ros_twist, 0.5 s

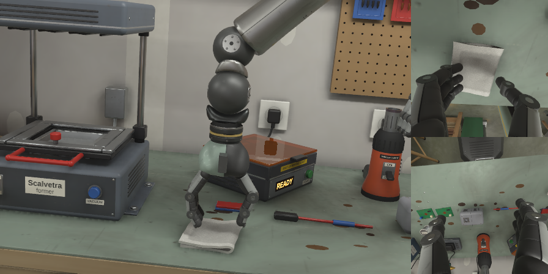R 401 -50 244, 0 0 -100, 0 100 0, 126, tips 0 -75 145, 23 74 147, 0 74 147, -23 74 147. L 388 335 45, -1 -1 -100, -1 -100 1, 62, tips 0 40 145, 23 -39 147, 0 -39 147, -23 -39 147. Camera -476 310 407, 97 7 -24, 9 -99 7

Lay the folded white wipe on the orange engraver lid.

right_twist: {linear: {x: 0.000, y: -0.001, z: 0.000}, angular: {x: 0.00, y: 0.00, z: 0.00}}
right_gripper: {position: 0.126}
right_thumb: {thumb_x: 0.000, thumb_y: 0.000, thumb_z: 0.000}
right_index: {index_x: 0.000, index_y: 0.000, index_z: 0.000}
right_middle: {middle_x: 0.000, middle_y: 0.000, middle_z: 0.000}
right_ring: {ring_x: 0.000, ring_y: 0.000, ring_z: 0.000}
left_twist: {linear: {x: 0.002, y: 0.007, z: -0.010}, angular: {x: 0.00, y: 0.00, z: -0.07}}
left_gripper: {position: 0.062}
left_thumb: {thumb_x: 0.000, thumb_y: 0.000, thumb_z: 0.000}
left_index: {index_x: 0.000, index_y: 0.000, index_z: 0.000}
left_middle: {middle_x: 0.000, middle_y: 0.000, middle_z: 0.000}
left_ring: {ring_x: 0.000, ring_y: 0.000, ring_z: 0.000}
